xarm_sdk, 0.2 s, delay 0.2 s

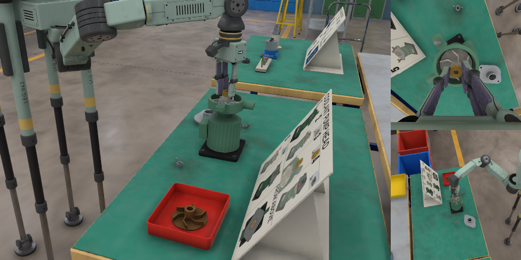R 751 160 203, 0 0 -100, -98 18 0, 25. Base. Camera 1319 -735 585, -54 71 -44, 79 62 3
arm.set_servo_cartesian([750.9, 160.3, 203.0, -179.8, 0.2, -100.5])
arm.set_gripper_position(176)
base.move(0.0, 0.0, 0.0)

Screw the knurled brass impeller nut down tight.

arm.set_servo_cartesian([750.9, 160.3, 203.0, -179.8, 0.2, -99.3])
arm.set_gripper_position(248)
